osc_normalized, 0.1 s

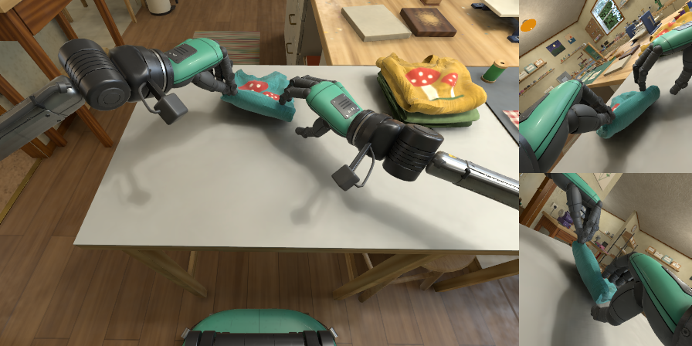R 518 -69 907, 53 43 -73, 57 46 69, 52, tips 15 13 124, 21 80 126, 4 80 125, -12 81 122, -27 83 110. L 538 57 953, 37 -34 -86, -65 57 -50, 0, tips 13 -46 125, 22 -48 125, 3 -52 128, -13 -47 122, -28 -49 110. Base. Head 0 46. Camera 153 0 1239, 56 0 -83, 0 -100 0

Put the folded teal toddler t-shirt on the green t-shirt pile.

[-0.001, -0.002, -0.007, 0.001, -0.008, -0.013, -0.09, 0.000, 0.000, 0.000, 0.000, 0.000, 0.000, 0.000, 0.000, 0.000, 0.000, 0.000, 0.000, 0.000, 0.000, 0.000, 0.002, -0.002, 0.007, 0.000, 0.000, 0.000, 1.00, 0.000, 0.000, 0.000, 0.000, 0.000, 0.000, 0.000, 0.000, 0.000, 0.000, 0.000, 0.000, 0.000, 0.000, 0.000, 0.000, 0.000, 0.000, 0.000, 0.000]
